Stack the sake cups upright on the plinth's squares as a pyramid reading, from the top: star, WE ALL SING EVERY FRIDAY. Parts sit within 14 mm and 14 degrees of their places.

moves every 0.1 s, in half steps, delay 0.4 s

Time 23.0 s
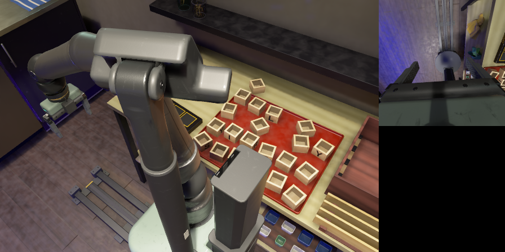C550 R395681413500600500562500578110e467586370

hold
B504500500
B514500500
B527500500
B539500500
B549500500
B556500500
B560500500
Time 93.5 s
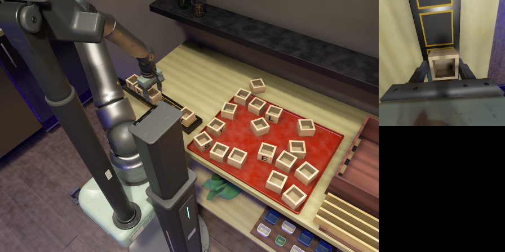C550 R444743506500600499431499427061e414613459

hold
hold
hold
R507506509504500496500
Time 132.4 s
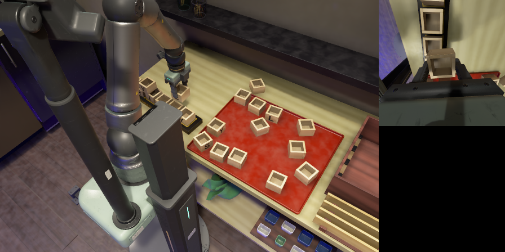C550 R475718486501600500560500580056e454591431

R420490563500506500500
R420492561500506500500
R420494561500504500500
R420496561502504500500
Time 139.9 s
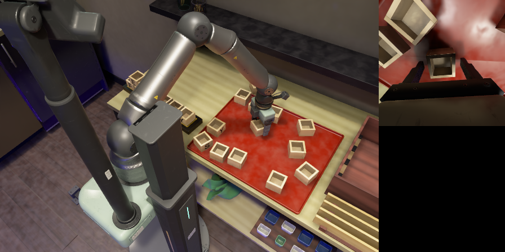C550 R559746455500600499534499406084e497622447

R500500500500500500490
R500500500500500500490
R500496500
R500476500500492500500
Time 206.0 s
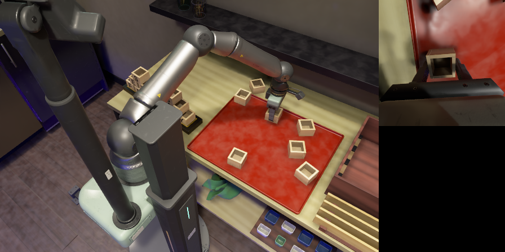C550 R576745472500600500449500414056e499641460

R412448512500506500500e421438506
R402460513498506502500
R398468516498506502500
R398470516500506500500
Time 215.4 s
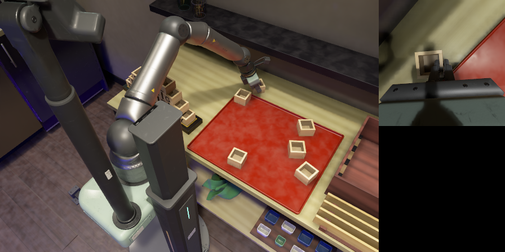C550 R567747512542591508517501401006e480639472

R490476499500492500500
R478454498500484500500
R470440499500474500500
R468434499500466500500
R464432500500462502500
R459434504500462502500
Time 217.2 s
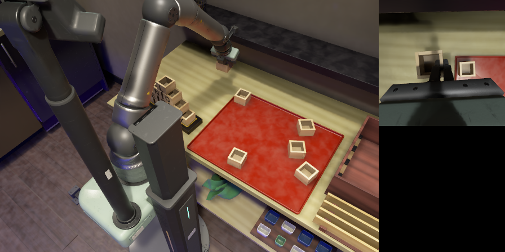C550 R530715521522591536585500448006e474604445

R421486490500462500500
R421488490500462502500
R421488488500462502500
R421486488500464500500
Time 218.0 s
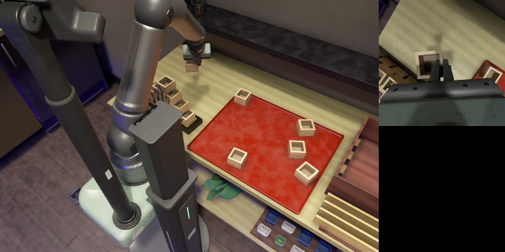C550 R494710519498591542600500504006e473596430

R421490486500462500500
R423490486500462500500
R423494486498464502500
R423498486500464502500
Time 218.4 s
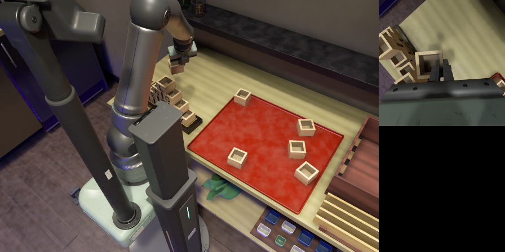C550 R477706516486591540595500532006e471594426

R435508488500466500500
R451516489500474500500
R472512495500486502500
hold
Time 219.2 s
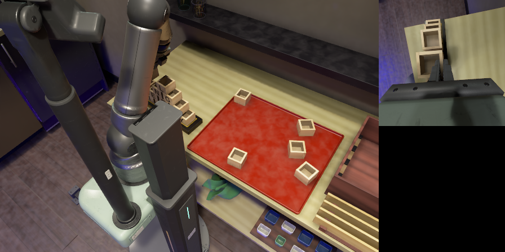C550 R448707511469591529569500572006e470593426

R500554502500502498500
R500554502
R500542500
R500530498500500500500
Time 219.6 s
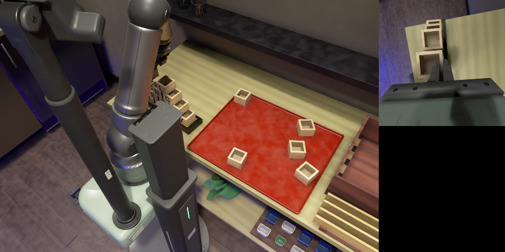C550 R448707511469591529568500573006e470594426

R500520500
R500510500
R500510500500500500518
R500510500498500498500
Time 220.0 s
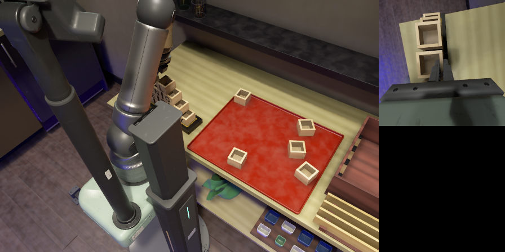C550 R448718511470591529569500573006e474598433

hold
hold
hold
hold
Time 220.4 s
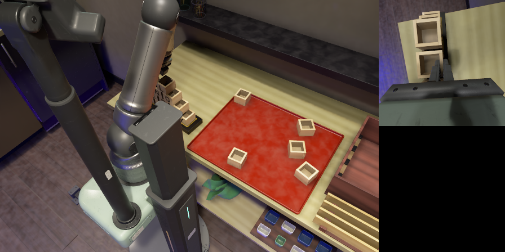C550 R448720511468590530568500573017e477600434

hold
R500474500
R502448498
R512426497498504498500
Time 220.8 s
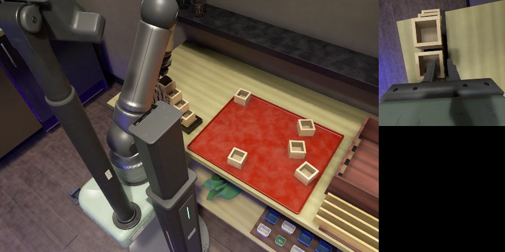C550 R448721511470591529569500573024e476600435

R531420495496510498500
R559440490496514498500
R586470484494514495540
R600496482494514495540
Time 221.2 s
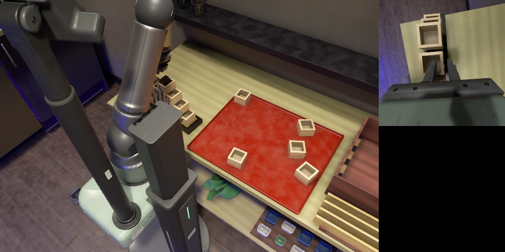C550 R448713511470591529569500573024e473597431

R601510476494516495540
R600516467494518495540
R596516463494516495540
R593516457492516495540
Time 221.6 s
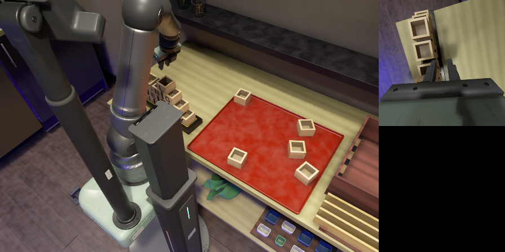C550 R463702508476593528576500565024e468591422

R591516451492516495534e524504484
R590516446494516495500
R588516442494516495500
R584516442492516495500
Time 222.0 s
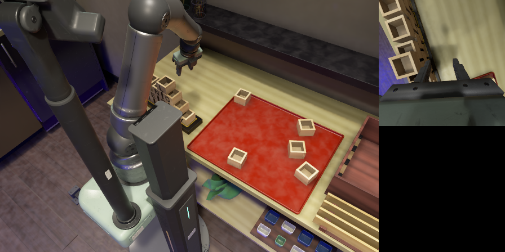C550 R485705501482595527584500555063e472592419

R582516440492516497500
R582516438492516497500
R584516438492516497500
R582514440494516497500
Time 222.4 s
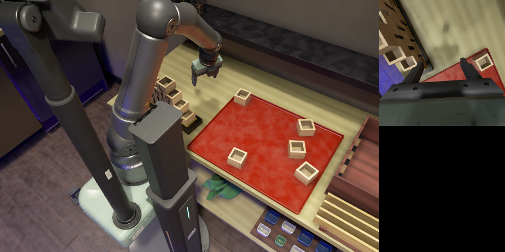C550 R505709488488596524590500544084e477593416

R582516438492516497500
R582516438492516497500
R582516440492516497500e536518485
R582516438492516497500
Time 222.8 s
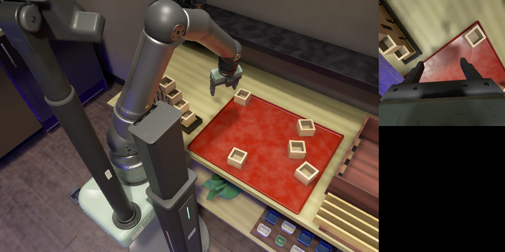C550 R524712474493598520595501533084e482594413

R582516438492516497500
R582516440492516497500
R582514438492516499500
R582514438494514499500
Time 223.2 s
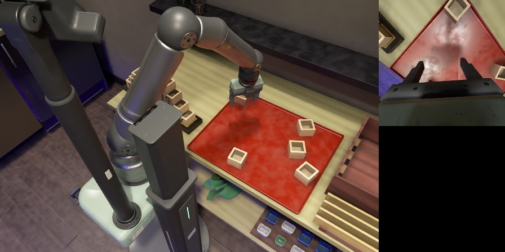C550 R542716460496599515598500521084e489598411

R580516437494514499500
R580518437492516499500
R580520439492516499500
R578524441492516499500
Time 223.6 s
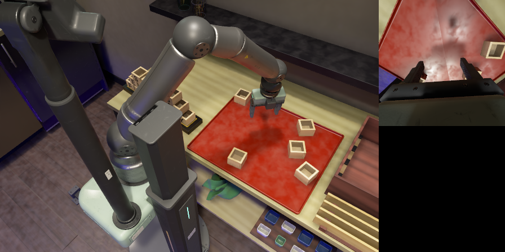C550 R561719446498600509600501508084e497603409

R572526443492516499500e542546506
R556530457494512497500e533540509
R537530475496508498500
R517518488
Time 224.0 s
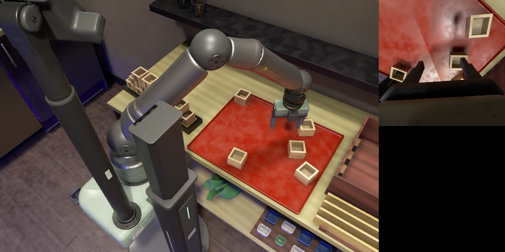C550 R579724432499600504600501496084e507612408

hold
hold
hold
R500536500
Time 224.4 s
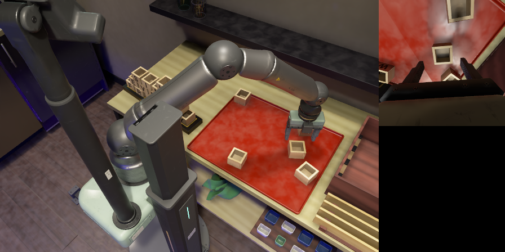C550 R590730424500600500599500488084e515621409

R500570502500502502500
R500572502
R500550500
R500532500
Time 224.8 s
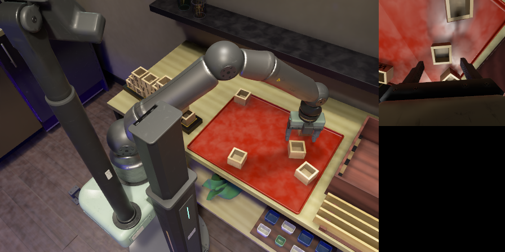C550 R590731424501600500599499488084e516621408

R500518500
R498508500
hold
R500500500
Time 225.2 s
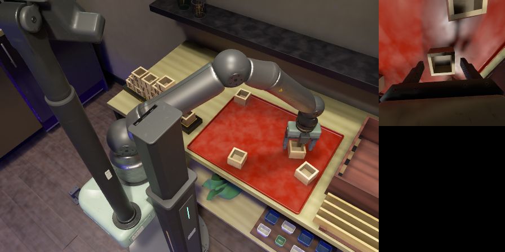C550 R590745424499600500599501487084e521629410

R500500500500500500460
R500500500500500500460
R500500500500500500460
R500500500500500500490
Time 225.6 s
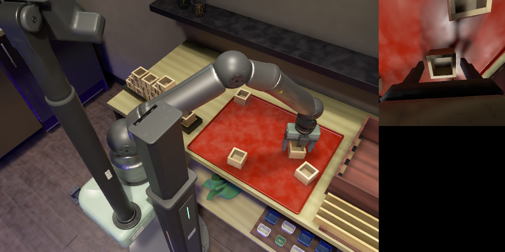C550 R590746424499600500599501487084e521630410

R500500500500500500490
R500500500500500500490
R500496500
R500474500500504500500
R498448504500510500500
R482432516500520500500
R463426533498530500500
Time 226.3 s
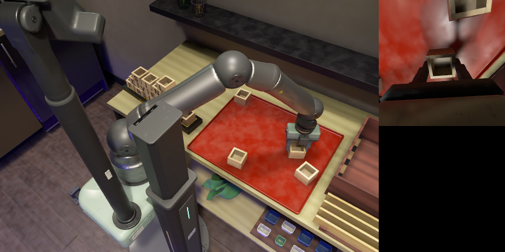C550 R590746424499600500599501487056e521630410

R443438549498534500500
R430458559500534500500
R425472565500534502500
R423476569500534502500
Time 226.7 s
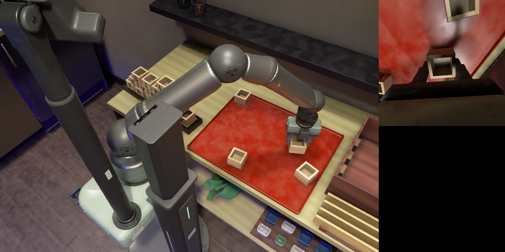C550 R588737426500600500598500479056e517624411

R421480569500534500500
R421482567500532500500
R421482569500532502500
R421482569500534502500e450476523
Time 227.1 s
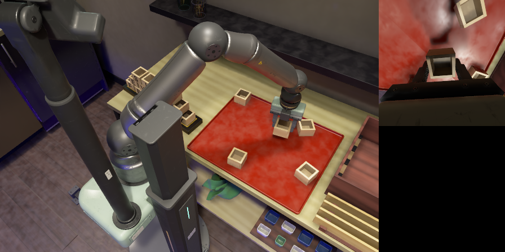C550 R574726438500600500589500454056e504612419

R421482569500534500500
R423482567500534500500
R423482569500534500500
R423482569500534500500
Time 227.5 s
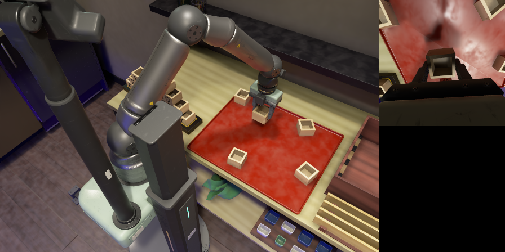C550 R556722454500600500574500433056e492605427

R421482569502532500500
R421482567500532502500
R423482567500534502500
R423484569500534500500
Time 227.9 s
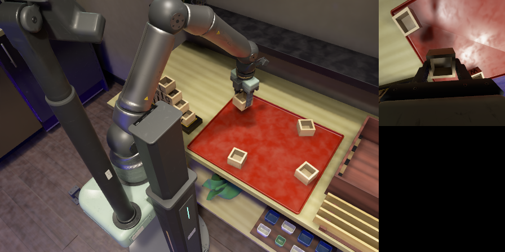C550 R538717469500600500554500416056e480600433

R421482569500534500500
R421482569500534500500
R421482567500534500500
R419482564502534500500
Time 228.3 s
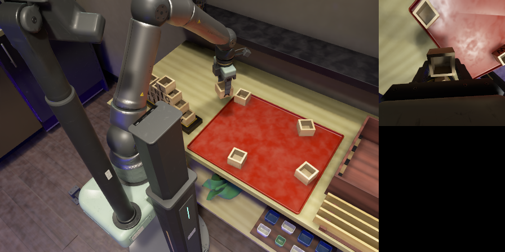C550 R521713484499600500530500405056e468598437

R418482560502534500500e465500511
R412482554500534500500
R409484545500532500500
R404482539500532500500
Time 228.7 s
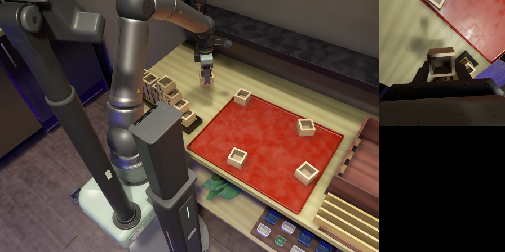C550 R503709499500600500504500400056e458597442

R401482527500534502500
R398484514500534502500
R398486500500534500500
R396486492500534500500
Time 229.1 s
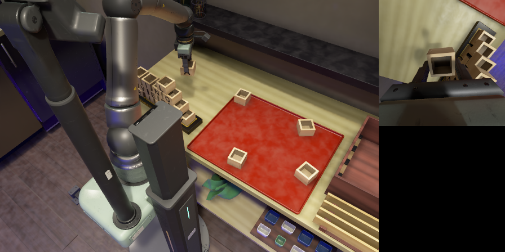C550 R484706512500600500479500402056e449597444

R399490488500534500500
R405498487500532500500
R427510489500526500500
R453520491500518502500
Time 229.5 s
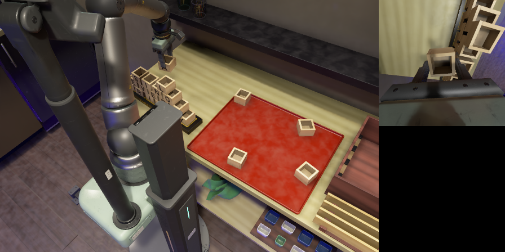C550 R461702515500600500454500411056e438595441

R476516498500510502500
hold
hold
hold
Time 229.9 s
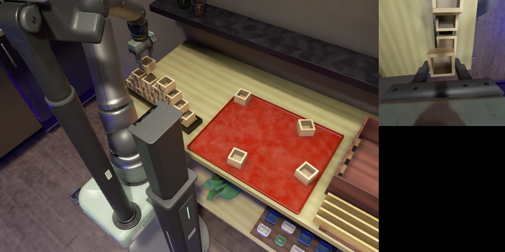C550 R441702513500600500435501424056e430594437

hold
R498512500500500498500
R498524500
R498526502
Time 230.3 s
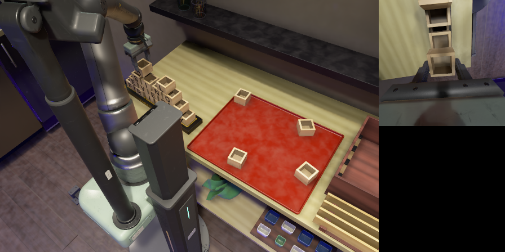C550 R438704512500600500431500427056e429594437

R500518500
R502510500
R502504500500500500518
R500502500
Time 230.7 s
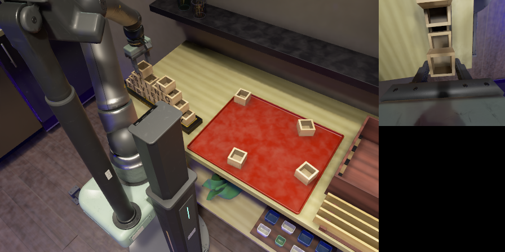C550 R437707512500600500431501427056e428595439

hold
hold
hold
hold
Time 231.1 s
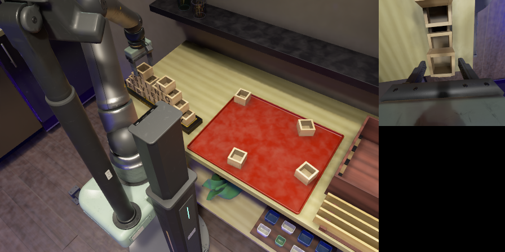C550 R437709512500600500431500427074e428596440

R500474500
R506450501498500500500
R530442497498498502500
R561452494
R585474490500498500500e537490488
R597500489500496500510
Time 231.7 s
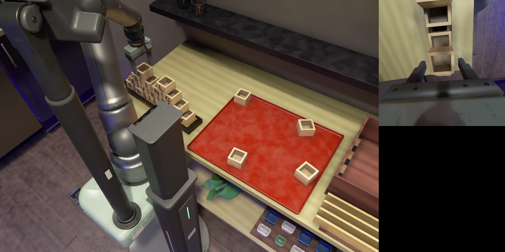C550 R437705512500600500431500427074e428595439

R603514490500496500500
R602520488500496500500
R600524488500496500500
R601524490500496498500
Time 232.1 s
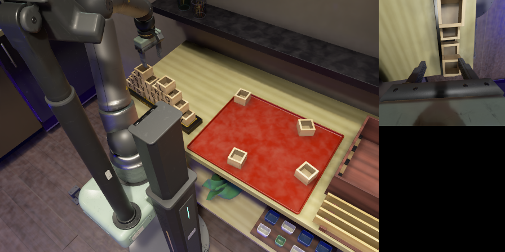C550 R452697511500600500433500426074e434592435

R601524490500496498500
R599524490500496500500
R601524490500496500500
R601524490500496500500
